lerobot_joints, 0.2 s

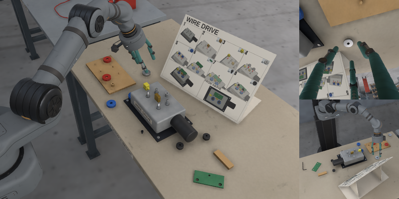R joints -13 -22 64 55 -32 52 3, 729 315 68, 37 -1 -93, -45 87 -19, 73. Torso joints 801. Base. Camera 161 -584 877, 39 60 -70, 84 -54 2
{"j1.pos": -12.6, "j2.pos": -22.3, "j3.pos": 64.0, "j4.pos": 54.7, "j5.pos": -32.2, "j6.pos": 52.3, "j7.pos": 3.1, "grip.pos": 57, "t1.pos": 800.9, "forward.pos": 0.0, "left.pos": 0.0, "turn_left.pos": 0.0}

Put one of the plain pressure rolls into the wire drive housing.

{"j1.pos": -14.0, "j2.pos": -20.1, "j3.pos": 68.6, "j4.pos": 50.4, "j5.pos": -31.8, "j6.pos": 51.7, "j7.pos": 2.3, "grip.pos": 57, "t1.pos": 800.9, "forward.pos": 0.0, "left.pos": -0.2, "turn_left.pos": 0.0}
